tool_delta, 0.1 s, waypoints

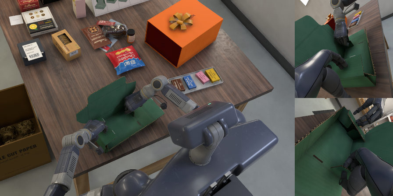R 59 1464 929, -21 96 20, -79 -5 -60, 0, tips 16 37 105, 19 51 107, 6 45 61, -10 43 56, -22 42 51. L -77 1406 752, 13 97 20, -48 24 -84, 81, tips 8 23 118, 24 -71 126, 6 -74 126, -10 -40 66, -22 -39 60. Base. Camera 1496, 8 82 57, 100 -10 0

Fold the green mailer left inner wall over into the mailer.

R506500513500502500500t504523486i505479483m500499501r500500500l500500500 L501504506494498489499t500500500i500499500m500501501r500500500l500500500 B500500500
